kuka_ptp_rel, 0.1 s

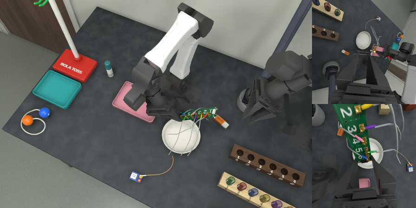R joints -14 -18 124 80 60 64, 238 -222 148, 4 51 -86, 98 13 12, 39. L joints 74 -1 73 77 100 -97, 227 -22 304, 31 -44 -84, 12 -86 50, 26. Camera 625 -123 1048, -39 -20 -90, -44 90 -1

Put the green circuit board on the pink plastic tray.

R: PTP_REL {A1 -5.26, A2 -0.99, A3 -0.49, A4 1.20, A5 3.83, A6 -4.41}
R: GRIP(28.7)
